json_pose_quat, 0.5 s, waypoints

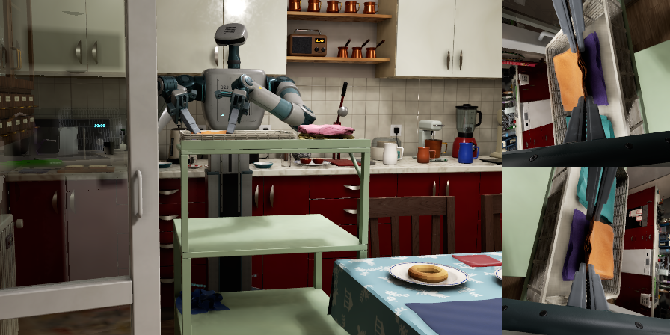R 807 -263 1184, 67 37 -65, 70 0 72, 3. L 806 -145 1184, 68 -31 -66, -69 0 -72, 3. Base. Camera 2793 -467 1301, -97 20 -12, 20 98 1
{"right": {"position": [0.807, -0.263, 1.184], "rotation": [0.150, 0.588, 0.691, 0.393], "gripper": 0.003}, "left": {"position": [0.806, -0.145, 1.184], "rotation": [0.171, -0.599, 0.687, -0.375], "gripper": 0.003}, "base": [0.000, 0.000, 0.000]}

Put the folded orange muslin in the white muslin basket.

{"right": {"position": [0.805, -0.263, 1.185], "rotation": [0.152, 0.586, 0.691, 0.394], "gripper": 0.001}, "left": {"position": [0.804, -0.145, 1.185], "gripper": 0.001}}
